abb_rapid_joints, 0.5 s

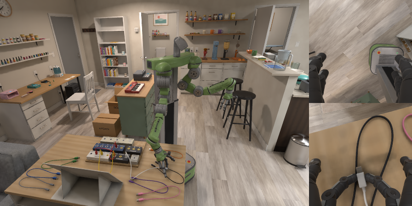R joints 53 -13 75 19 55 -91 33, 445 -483 804, 43 20 -88, 43 -90 0, 126, tips 18 -83 143, 18 82 143, -18 15 146, -18 -13 144. L joints 34 -40 96 62 75 -165 132, 363 385 990, 0 0 -100, 0 -100 0, 126, tips 18 74 147, 18 -74 147, -18 -74 147, -18 74 147. Torso joints 735. Base. Camera 1136 -1109 1775, -72 55 -43, 62 79 -4
T_ROB_R: MoveAbsJ [52.6,-13.0,75.1,18.6,55.3,-90.8,32.8], vmax, fine, tool0;
T_ROB_R: g_MoveTo 126.1;
T_ROB_R: Set_thumb [18.4,-82.6,142.9];
T_ROB_R: Set_index [18.4,82.3,142.6];
T_ROB_R: Set_middle [-18.4,14.6,145.6];
T_ROB_R: Set_ring [-18.4,-13.1,144.3];
T_ROB_L: MoveAbsJ [33.7,-39.7,96.2,61.7,75.2,-165.0,131.5], vmax, fine, tool0;
T_ROB_L: g_MoveTo 126.1;
T_ROB_L: Set_thumb [18.4,74.0,146.6];
T_ROB_L: Set_index [18.4,-74.1,146.5];
T_ROB_L: Set_middle [-18.4,-74.1,146.5];
T_ROB_L: Set_ring [-18.4,74.1,146.5];
Set_torso [735.0];
Set_base [0.0,0.0,0.0];

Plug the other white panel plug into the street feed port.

T_ROB_R: MoveAbsJ [52.6,-13.0,74.9,18.6,55.2,-90.7,32.4], vmax, fine, tool0;
T_ROB_R: Set_thumb [18.4,-83.5,142.2];
T_ROB_R: Set_index [18.4,82.1,142.5];
T_ROB_R: Set_middle [-18.4,32.8,145.4];
T_ROB_R: Set_ring [-18.4,-30.4,145.5];
T_ROB_L: MoveAbsJ [33.7,-39.8,96.3,61.8,75.3,-165.0,131.5], vmax, fine, tool0;
Set_base [0.1,0.0,0.0];
